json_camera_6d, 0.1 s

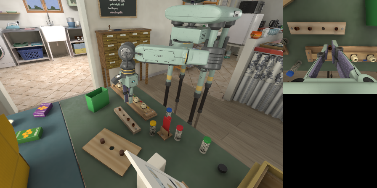R -62 28 688, -1 85 52, -58 -43 69, 10. Camera 472, 1 -85 -53
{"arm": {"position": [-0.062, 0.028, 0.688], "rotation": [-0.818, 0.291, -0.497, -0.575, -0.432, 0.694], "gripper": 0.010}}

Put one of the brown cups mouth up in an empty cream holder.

{"arm": {"position": [-0.041, -0.002, 0.715], "rotation": [-0.818, 0.297, -0.492, -0.575, -0.435, 0.692], "gripper": 0.007}}
